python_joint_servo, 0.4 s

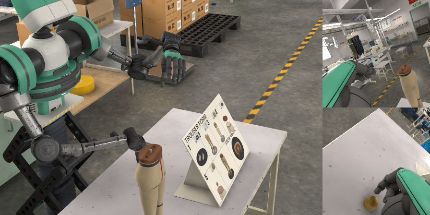R joints 27 5 -56 78 48 -59 -44, 354 137 25, 0 1 -100, 2 100 1, 29, tips 15 16 124, 15 76 125, 6 44 74, -10 40 66, -21 39 59. L joints 43 37 -18 110 85 -62 -4, 505 72 462, 12 -62 -78, -61 57 -55, 96, tips 15 12 123, 21 -106 124, 4 -106 125, -13 -107 122, -28 -104 102. Torso joints 317. Base. Camera 1194 -1230 1103, -43 78 -45, 88 47 -3
right.servo_j([0.469, 0.089, -0.981, 1.363, 0.829, -1.023, -0.764])
right.gripper.move(0.029)
right.move_thumb(0.015, 0.016, 0.124)
right.move_index(0.015, 0.076, 0.125)
right.move_middle(0.006, 0.044, 0.074)
right.move_ring(-0.010, 0.040, 0.066)
right.move_little(-0.021, 0.039, 0.059)
left.servo_j([0.746, 0.639, -0.311, 1.917, 1.479, -1.086, -0.071])
left.gripper.move(0.096)
left.move_thumb(0.015, 0.012, 0.123)
left.move_index(0.021, -0.106, 0.124)
left.move_middle(0.004, -0.106, 0.125)
left.move_ring(-0.013, -0.107, 0.122)
left.move_little(-0.028, -0.104, 0.102)
torso.move(0.317)
base.move(0.000, 0.000, 0.000)

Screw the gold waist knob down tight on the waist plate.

right.servo_j([0.466, 0.084, -0.985, 1.342, 0.831, -1.005, -0.779])
right.gripper.move(0.025)
right.move_thumb(0.015, 0.018, 0.124)
right.move_index(0.015, 0.075, 0.125)
right.move_middle(0.006, 0.044, 0.075)
